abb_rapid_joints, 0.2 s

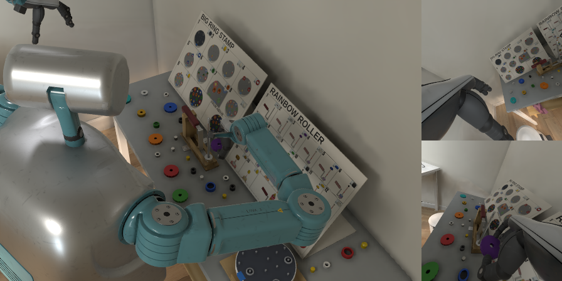R joints 82 37 -83 105 74 -51 35, 480 -29 962, -20 24 -95, 77 64 0, 26, tips 16 19 106, 17 75 107, 6 44 63. L joints 75 111 -32 118 106 -82 16, 329 462 1211, 0 0 -100, -100 0 0, 96, tips 15 12 123, 21 -106 124, 4 -106 125. Torso joints 310. Base. Camera -254 -628 1975, 53 45 -72, 66 -75 1
T_ROB_R: MoveAbsJ [81.8,37.0,-82.9,105.2,73.5,-50.6,34.7], vmax, fine, tool0;
T_ROB_R: g_MoveTo 26.2;
T_ROB_R: Set_thumb [16.2,18.7,106.5];
T_ROB_R: Set_index [16.6,75.3,107.4];
T_ROB_R: Set_middle [6.3,44.3,63.2];
T_ROB_L: MoveAbsJ [75.2,110.7,-32.3,118.3,105.9,-82.2,16.2], vmax, fine, tool0;
T_ROB_L: g_MoveTo 96.0;
T_ROB_L: Set_thumb [15.1,12.0,123.1];
T_ROB_L: Set_index [21.2,-105.6,124.2];
T_ROB_L: Set_middle [4.1,-106.2,125.3];
Set_torso [309.5];
Set_base [0.0,0.0,0.0];

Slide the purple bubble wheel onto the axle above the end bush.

T_ROB_R: MoveAbsJ [85.8,30.1,-81.0,99.6,76.1,-54.3,35.6], vmax, fine, tool0;
T_ROB_R: g_MoveTo 10.8;
T_ROB_R: Set_thumb [16.5,22.7,105.5];
T_ROB_R: Set_index [16.4,71.5,106.7];
T_ROB_R: Set_middle [6.3,44.4,63.1];
T_ROB_L: MoveAbsJ [75.3,110.7,-32.4,118.2,105.9,-82.2,16.1], vmax, fine, tool0;
Set_base [0.0,0.1,0.0];
